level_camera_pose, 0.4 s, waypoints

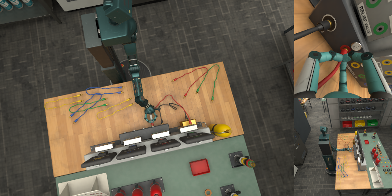R 46 1431 -11, 20 33 -92, -81 -48 -34, 0, tips 0 -8 134, 3 1 135, -8 5 136. Base. Camera 1482, 0 99 14, 100 0 0
R512858247520533408419452466000t500500500i500500500m500500500 B500500500

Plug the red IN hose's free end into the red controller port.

R512858248520534408419453465041t500478503i523513502m482510501
